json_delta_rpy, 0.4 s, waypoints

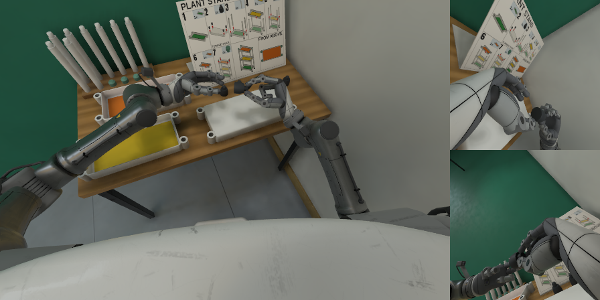R 542 -122 171, 27 96 0, 79 -22 57, 6, tips 17 41 133, 25 65 135, 6 61 134, -11 46 60. L 569 -29 173, -26 -97 0, -93 25 26, 46, tips 14 -20 134, 26 -82 135, 7 -82 135, -11 -44 71. Base. Head -6 61. Camera 118 -6 589, 48 -5 -88, -10 -100 0

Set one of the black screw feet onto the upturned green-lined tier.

{"right": {"position": {"x": 1.0, "y": 5.3, "z": -0.4}, "rotation": {"roll": 0.0, "pitch": 0.0, "yaw": 0.1}, "grip": 0.00, "thumb": {"thumb_x": -3.1, "thumb_y": 10.5, "thumb_z": -3.7}, "index": {"index_x": -1.1, "index_y": -7.9, "index_z": -2.0}, "middle": {"middle_x": 0.0, "middle_y": -3.1, "middle_z": -1.0}, "ring": {"ring_x": 0.0, "ring_y": -0.9, "ring_z": 0.6}}, "left": {"position": {"x": 0.5, "y": 0.3, "z": 0.0}, "thumb": {"thumb_x": 0.3, "thumb_y": 0.2, "thumb_z": 0.0}, "ring": {"ring_x": 0.0, "ring_y": -0.2, "ring_z": -0.3}}}
